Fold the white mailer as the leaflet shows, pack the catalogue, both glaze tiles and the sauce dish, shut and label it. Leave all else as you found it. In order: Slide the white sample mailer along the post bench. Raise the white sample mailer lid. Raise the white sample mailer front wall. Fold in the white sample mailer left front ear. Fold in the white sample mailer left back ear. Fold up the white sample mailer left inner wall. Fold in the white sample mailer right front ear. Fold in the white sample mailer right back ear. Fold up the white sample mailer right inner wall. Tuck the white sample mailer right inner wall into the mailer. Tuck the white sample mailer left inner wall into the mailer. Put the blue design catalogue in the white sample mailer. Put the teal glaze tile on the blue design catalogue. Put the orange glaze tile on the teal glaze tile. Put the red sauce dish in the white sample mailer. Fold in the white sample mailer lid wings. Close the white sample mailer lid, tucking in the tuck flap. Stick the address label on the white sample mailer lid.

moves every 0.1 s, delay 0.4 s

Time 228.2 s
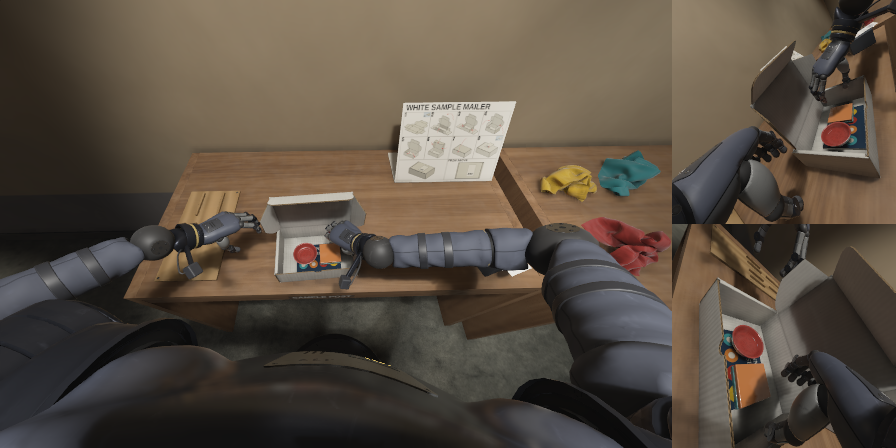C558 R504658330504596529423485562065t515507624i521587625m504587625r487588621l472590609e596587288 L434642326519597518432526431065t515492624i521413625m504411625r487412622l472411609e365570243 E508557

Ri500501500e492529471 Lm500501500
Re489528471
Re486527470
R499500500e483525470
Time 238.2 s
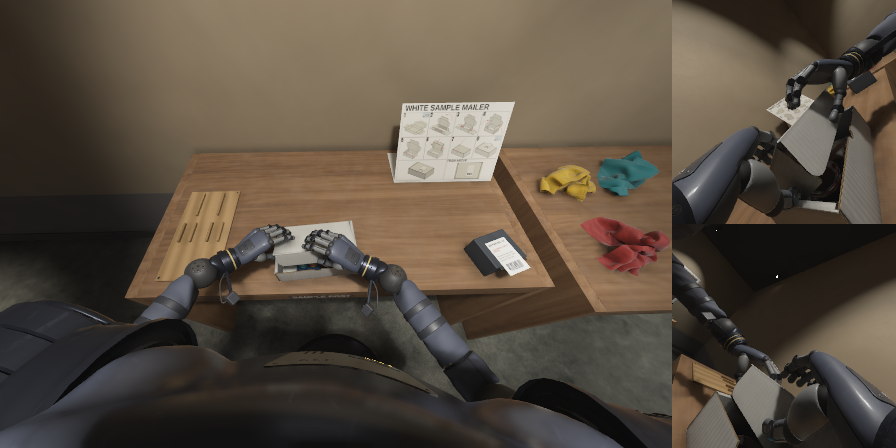C558 R484643316423553535452415523062t518508624i521585625m504585625r487586621l472588609e574628230 L458653326548578540439562451053t517481624i520410626m504415625r487418622l472416609e395611225 E508557

R500505504501498499500t492499500 L501506505493498507500e471477528
R500505502t492499499 L501507504493499508500e472474533
R501505500 L502506503493500508500e478477532
R501505500 L502507503493500508500
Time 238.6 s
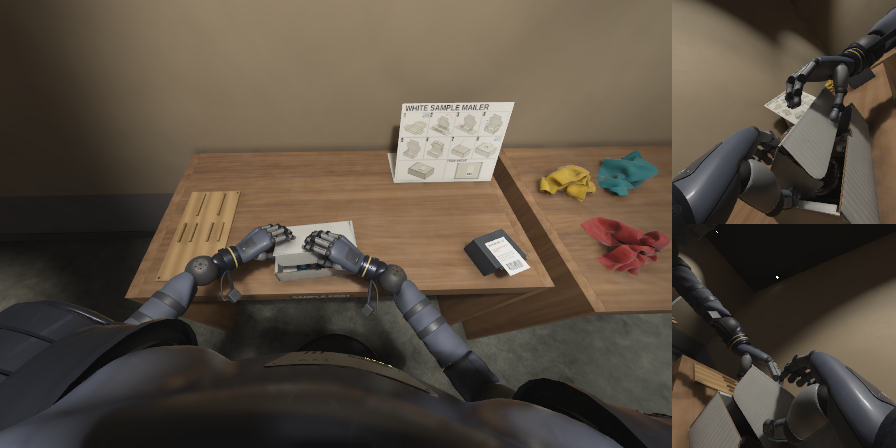C558 R484643316422553534452415523062t517508625i521585625m504585625r487586621l472588609e574628231 L458653327544582537437557448054t517481624i520409625m504415625r487418622l472416609e390609229 E508557

R501505499 L502507503493500508500
R501504498 L501507502493500508500
R500502499t496501500 L501507501493500508500
R500500500t497502500 L500508501493500508500
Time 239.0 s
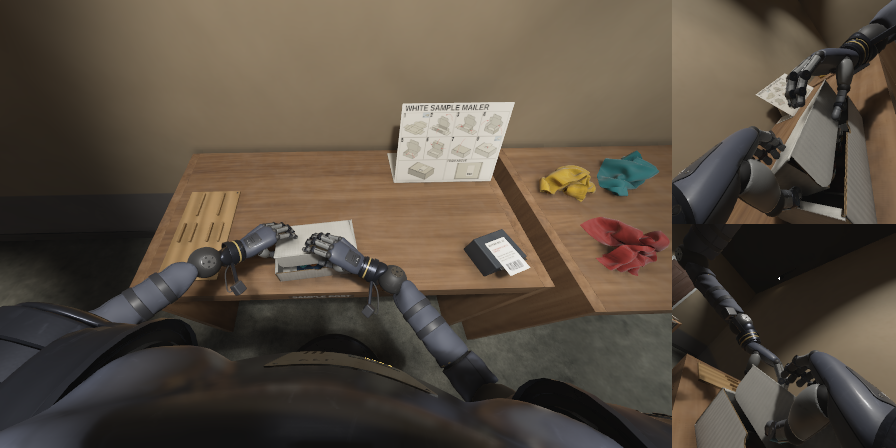C558 R484645315422553533452415522063t513507624i521585625m504585625r487586621l472588609e574628230 L459654328534589529432545442055t518482624i520409625m504414625r487418622l472416609e379598241 E508557

R501499499t497504500 L500509502493500508500
R507493494499500498500t498505500e517496497 L500509501493500508500
R515485489498500495500t498505500 L499508501493500508500
R525482492498502494500t501503500 L499508501492500509500
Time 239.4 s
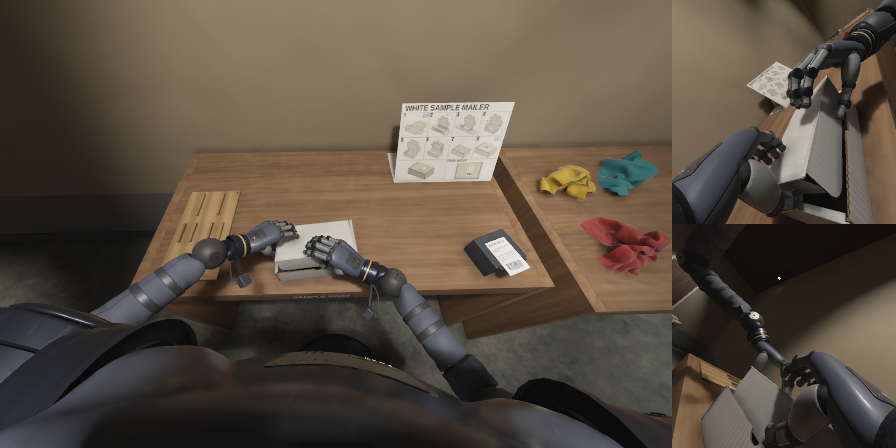C558 R484647314422553533452415522065t512505624i521585625m504585625r487586621l472588609e573629229 L460654328526594522429534439057t517484625i520409625m504414625r487418622l472416609e382602242 E508557

R532483499497505494500t503500500 L499508501492500509500
R540485510496509493500t504499500 L498508501492500509500
R546487518495512493500e544477504 L498509501492500509500
R550488522495513494500e545473506 L498510501492500509500
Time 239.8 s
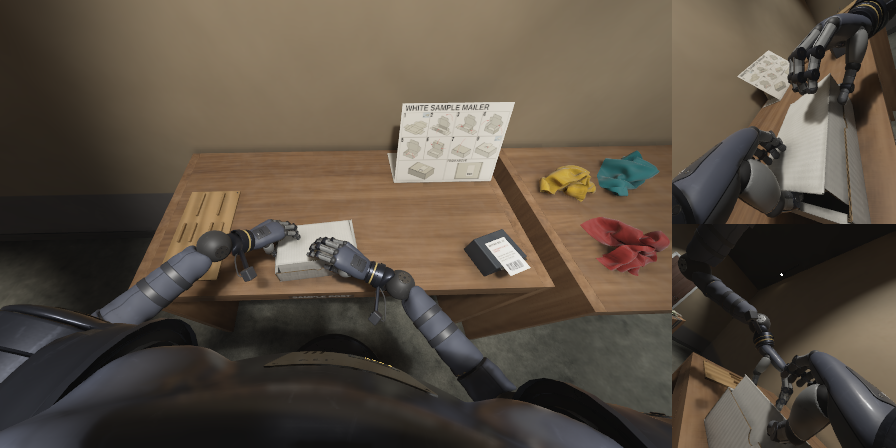C558 R489643310425557533448418524061t511509624i521585625m504585625r487586621l472588609e580627227 L460655328517597515426523437058t518485625i521409625m504414624r487418622l472416609e385605244 E508557

R550489522496513494500e545468509 L498509502493500508500t499501500i500504500
R544490520496511494500e541466512 L498509501494499507500t500496500i500506500m500502500
R537491517496510495500e538462516 L498509501495499506500t500491499i499508500m500503500
R531493514497509495500e538455524 L498508501496500505500t500494500i500506501
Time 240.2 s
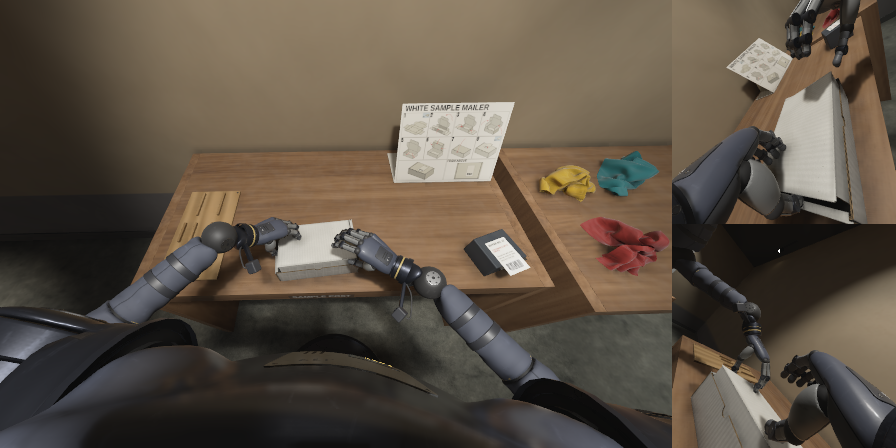C558 R508637315436566539445425536062t515508624i521585625m504585625r487586621l472588609e598619227 L460655329509599508424512436064t515490625i521408625m504414625r487418622l472416609e387607249 E508557

R520496509e526466519 L499508501496500505500i500505500r500496500l500496500
R508498504 L499508501496499505500t499498500m499501500
L499507501497500503500t499499500m499499501
L497508499498500502500t499506500i500502500m499497501
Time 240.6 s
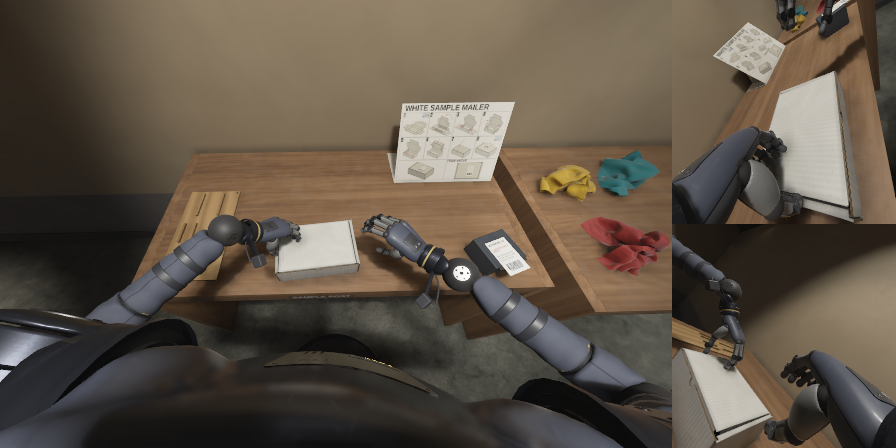C558 R527633323449573545446432550062t515508624i521585625m504585625r487586621l472588609e616604232 L460656329501600501424501435060t516489624i521412625m505415625r487418622l472416609e389608253 E508557

L497508499i500502501m500496501
L497505499t500504500m500495501
L495494499500500500500m500495502
Re502496503 L491481499501501499500i499504500
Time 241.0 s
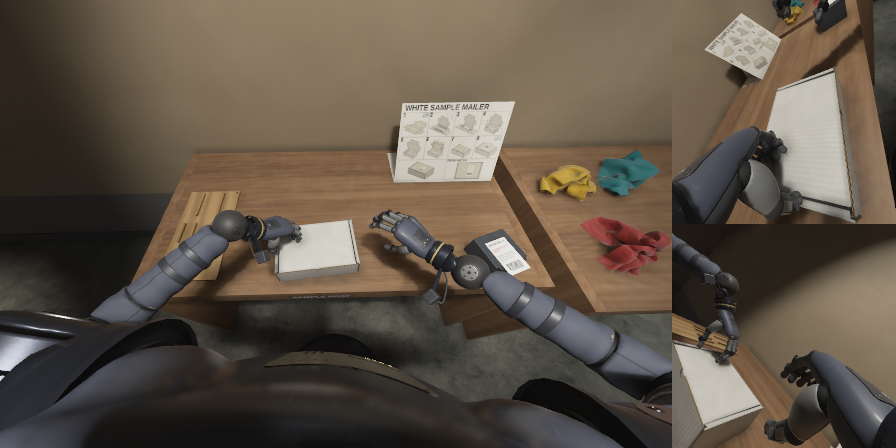C558 R530632324451575545446433551062t515508624i521585625m504585625r487586621l472588609e622596236 L460656329497600498424496435056t515487624i521413625m504418624r487414622l472412609e390609256 E508557

L485471500499507502500m500499500
L479469500496514507500i500499500m500502499
L474472501494521511500i500499500
L472476501492523512500
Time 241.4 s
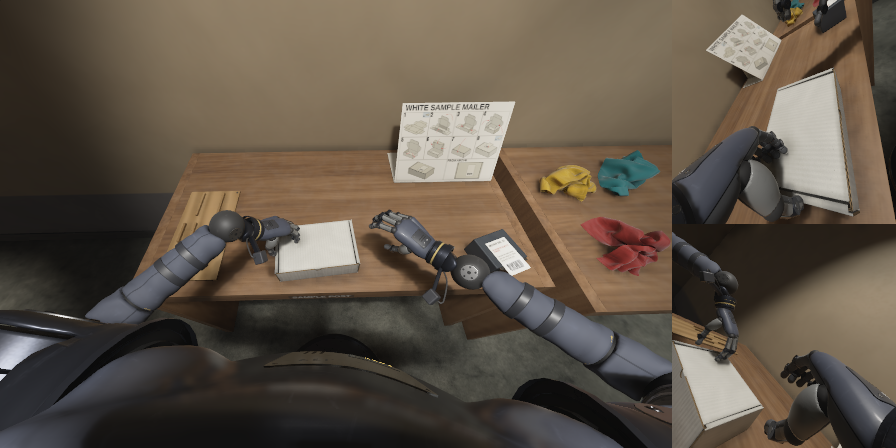C558 R530632324451575545446433551062t515508624i521585625m504585625r487586621l472588609e622596235 L459654328498600498424497436063t515492624i521415626m504413626r487414622l472412609e389608255 E508557

L481485501494515508500
L493494500
hold
L500500499
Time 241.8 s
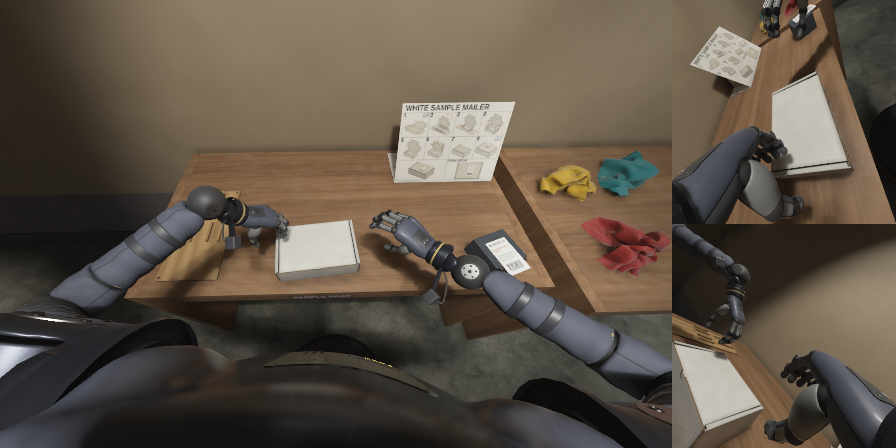C558 R530632324451575545446433551062t515508624i521585625m504585625r487586621l472588609e623595236 L449642328486599494412485455062t515492624i521415625m504414625r487414622l472412609e381598262 E508557

hold
hold
L501501501
R499501500
